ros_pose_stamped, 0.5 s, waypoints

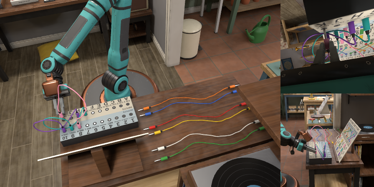R 516 -159 899, 86 28 -43, -31 95 0, 13. Camera 1148 280 1726, -67 -7 -74, -5 100 -6
pose: {position: {x: 0.5163, y: -0.1592, z: 0.8988}, orientation: {x: -0.134, y: 0.836, z: 0.085, w: 0.526}}
gripper: {position: 0.0128}

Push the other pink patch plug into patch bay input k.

pose: {position: {x: 0.5161, y: -0.1593, z: 0.8738}, orientation: {x: -0.134, y: 0.838, z: 0.085, w: 0.522}}
gripper: {position: 0.0000}
